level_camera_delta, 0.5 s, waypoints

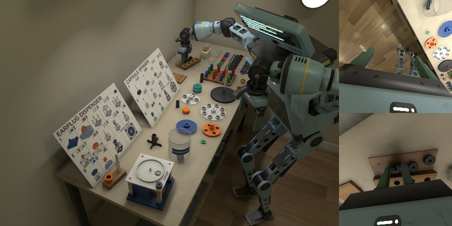R 118 1020 1864, 1 100 0, 60 -1 80, 30. L 306 692 826, 0 100 1, -24 -1 97, 110. Base. Camera 1048, 0 63 78, 100 -1 0

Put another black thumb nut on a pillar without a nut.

R500500500500500500485 L500500500 B500500500
